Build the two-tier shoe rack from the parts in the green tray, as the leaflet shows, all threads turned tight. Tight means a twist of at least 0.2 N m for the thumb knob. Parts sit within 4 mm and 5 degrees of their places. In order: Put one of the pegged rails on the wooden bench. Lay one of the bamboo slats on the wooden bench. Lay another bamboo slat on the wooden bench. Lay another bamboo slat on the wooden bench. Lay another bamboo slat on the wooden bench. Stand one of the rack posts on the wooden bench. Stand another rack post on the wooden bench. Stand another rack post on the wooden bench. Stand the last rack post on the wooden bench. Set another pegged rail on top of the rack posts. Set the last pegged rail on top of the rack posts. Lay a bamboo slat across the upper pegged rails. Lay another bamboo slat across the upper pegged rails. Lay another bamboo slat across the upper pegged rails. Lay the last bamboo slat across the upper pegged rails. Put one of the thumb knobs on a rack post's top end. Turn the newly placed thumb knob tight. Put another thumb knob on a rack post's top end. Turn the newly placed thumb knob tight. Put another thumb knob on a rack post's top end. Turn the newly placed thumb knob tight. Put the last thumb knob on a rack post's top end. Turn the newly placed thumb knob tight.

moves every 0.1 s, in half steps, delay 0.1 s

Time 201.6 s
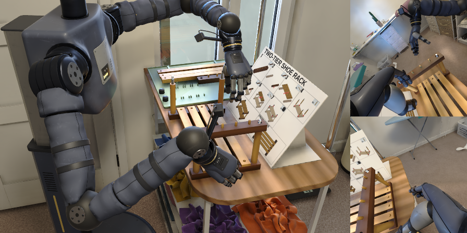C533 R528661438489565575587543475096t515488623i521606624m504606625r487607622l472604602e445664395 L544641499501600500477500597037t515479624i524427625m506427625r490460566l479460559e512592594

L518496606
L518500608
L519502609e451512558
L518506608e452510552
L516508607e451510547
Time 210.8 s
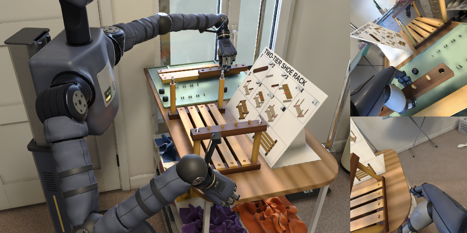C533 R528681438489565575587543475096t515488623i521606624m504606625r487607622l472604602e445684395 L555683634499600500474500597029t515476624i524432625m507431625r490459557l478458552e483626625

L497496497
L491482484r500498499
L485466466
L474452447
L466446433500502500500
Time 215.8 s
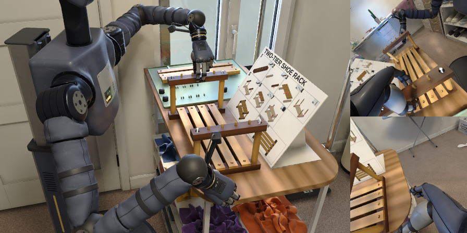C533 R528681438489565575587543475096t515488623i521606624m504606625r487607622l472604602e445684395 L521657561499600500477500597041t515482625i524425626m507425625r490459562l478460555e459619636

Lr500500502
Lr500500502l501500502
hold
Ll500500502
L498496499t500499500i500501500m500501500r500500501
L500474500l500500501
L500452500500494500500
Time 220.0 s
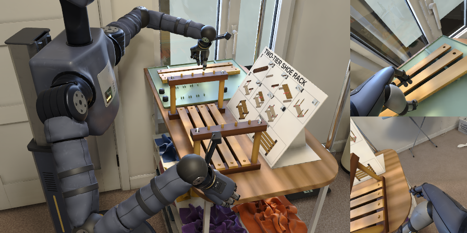C533 R528681438489565575587543475096t515488623i521606624m504606625r487607622l472604602e445684395 L531683642500600500525500403040t515481625i524426626m506426625r490460566l478461559e459622636

L498500499
hold
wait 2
L501500498
hold
hold
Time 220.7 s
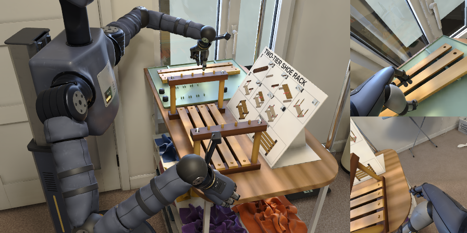C533 R528681438489565575587543475096t515488623i521606624m504606625r487607622l472604602e445684395 L530683642500600500525500403040t515481625i524426626m506426625r490460566l478461559e459622636

hold
L500516500
L498530499
L497536501
L500534500
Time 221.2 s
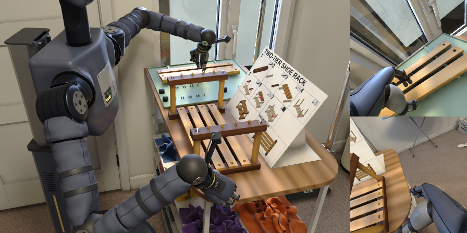C533 R528681438489565575587543475096t515488623i521606624m504606625r487607622l472604602e445684395 L530687642500600500525500403040t515481625i524426626m506426625r490460566l478461559e460622636

L500528500
L500522500
L500512500
hold
hold
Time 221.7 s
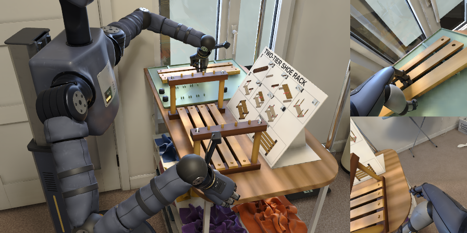C533 R528681438489565575587543475096t515488623i521606624m504606625r487607622l472604602e445684395 L530693642500600500525500403040t515481625i524426626m506426625r490460566l478461559e461623635

Lt500495500i500505500m500504500
Li500506500m500505500
Lt500495500i500506500m500505500
Lt500495500i500506500m500505500
Lt499500500i500502500m500505500
Lt500498499i500503499m500501500
Lt500493498i499504498m500501499r500500498l501500499
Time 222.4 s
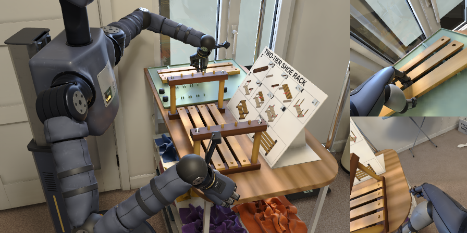C533 R528681438489565575587543475096t515488623i521606624m504606625r487607622l472604602e445684395 L530693642500600500525500403029t515477625i524433626m507433626r490460566l478461559e461623635

Lt501488498i499505499m500502499r500500497l501500497
Lt501489498r500500497
L500492500t501491498r500500497l501500498
L500484500m499504498r500500497l500500498
L500474500i499506498r500500497l500500498
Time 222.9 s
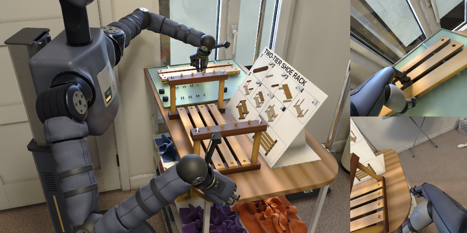C533 R528681438489565575587543475096t515488623i521606624m504606625r487607622l472604602e445684395 L530692642500600500525500403028t515475624i524432626m507432625r490460562l479460556e461623635

L500464500
L500456500m500503499r500500497l500499498
L500456500
L498470499
Li500505499r500499498l500499498
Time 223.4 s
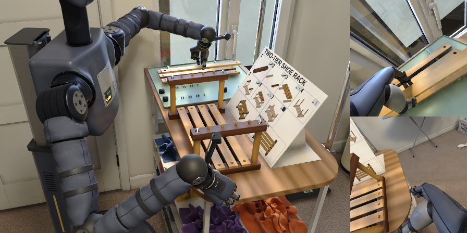C533 R528681438489565575587543475096t515488623i521606624m504606625r487607622l472604602e445684395 L531682642500600500525500403028t515476624i523433625m506432625r490460558l479460553e459622636

hold
hold
L503500499r499499499
L507500498 B498500500
L512500498 B494500500
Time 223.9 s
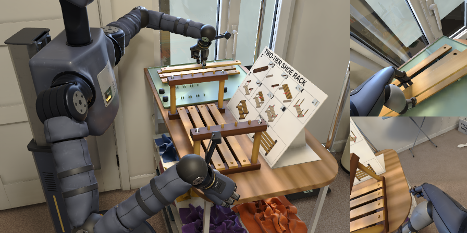C533 R528681438489565575587543475096t515488623i521606624m504606625r487607622l472604602e445684395 L531682642500600500525500403028t515476624i524433625m506432625r490459556l478459551e459622636

L516498498r500498499 B491500500
L518498498 B490500500
L522498498 B488500500
L527500496 B486500500
L530498495 B485500500
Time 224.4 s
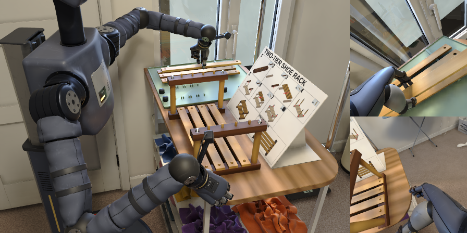C533 R523681438489565575587543475096t515488623i521606624m504606625r487607622l472604602e441684396 L531682642500600500525500403028t515476624i524433625m506432625r490457556l478459551e459622635

L527498496 B485500500
L527498498 B485500500
L527500498e525496491 B486500500
L525500497e523494492 B488500500
L521498495 B490500500
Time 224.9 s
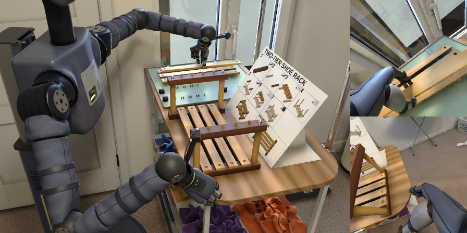C533 R515681439489565575587543475096t515488623i521606624m504606625r487607622l472604602e433684397 L530682642500600500525500403028t515476624i524433625m506432625r490457556l478459551e458623633

L516498498 B492500500
L510498497 B494500500
L504500500
hold
hold
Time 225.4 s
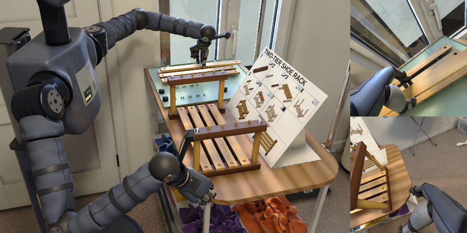C533 R512681440490565575587543475096t515488623i521606624m504606625r487607622l472604602e429684397 L530681642500600500525500403028t515476624i524433625m506432625r490457556l478459551e458622632

hold
hold
hold
R478492496499494508500 L495478485500506500500
R457484494498486516500 L491456468500514500500
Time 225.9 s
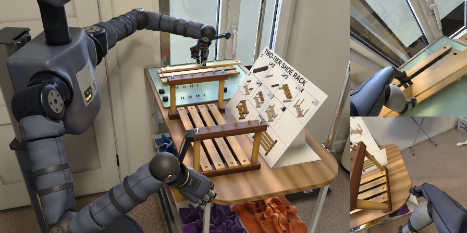C533 R512681440489565575586544475096t515488623i521606624m504606625r487607622l472604602e429684397 L530681642500600500525500403028t515476624i524433625m506432625r490457556l478459551e458622632

R440476500500484522500e495460453 L486436449500520500500
R430472513502484527500e488440433 L481428432500524500500
R431474539508488529500e489440440 L481426422500528500500
R438478564513494527500e500472474 L483430418500530500500
R452484582517502522500 L486434415500530500500
